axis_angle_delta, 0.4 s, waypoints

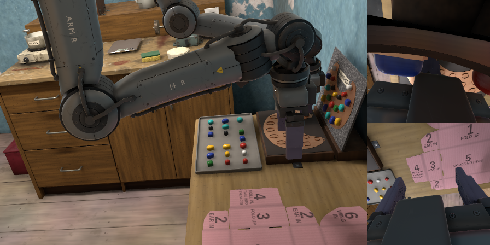R 359 -172 201, 0 0 -100, 0 -100 0, 94. L 478 211 56, 0 0 -100, 0 -100 0, 0. Base. Camera 247 -813 609, -13 87 -48, 99 7 -13

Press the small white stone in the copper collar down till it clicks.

right position: -0.1 -0.1 0.0
left position: -0.6 0.0 -1.8; rotation: 0.16 0.95 0.26 0.2; gripper: 0.0
base: 0.0 0.0 0.0
